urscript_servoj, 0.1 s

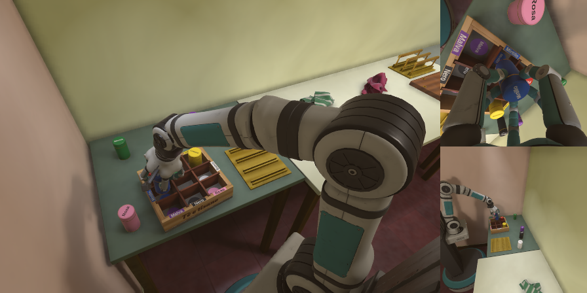R joints -7 2 120 0 36 36, 564 65 161, 37 5 -93, 82 -49 30, 46, tips 0 -31 146, 29 -9 146, 19 26 146, -18 25 146, -30 -10 146. Torso joints 520. Base. Camera 87 282 786, 49 -50 -71, -70 -71 1
servoj([-0.1257, 0.0345, 2.1012, 0.0041, 0.6243, 0.6263])
rq_move(180)
set_thumb([0.000, -0.031, 0.146])
set_index([0.029, -0.009, 0.146])
set_middle([0.019, 0.026, 0.146])
set_ring([-0.018, 0.025, 0.146])
set_little([-0.030, -0.010, 0.146])
set_torso([0.520])
set_base([0.000, 0.000, 0.0000])

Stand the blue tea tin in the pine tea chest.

servoj([-0.1236, 0.0693, 2.1058, 0.0072, 0.6041, 0.6146])
rq_move(204)
set_thumb([0.000, -0.015, 0.140])
set_index([0.011, -0.004, 0.139])
set_middle([0.007, 0.011, 0.139])
set_ring([-0.006, 0.008, 0.137])
set_little([-0.010, -0.004, 0.137])
set_base([0.000, 0.000, 0.0001])
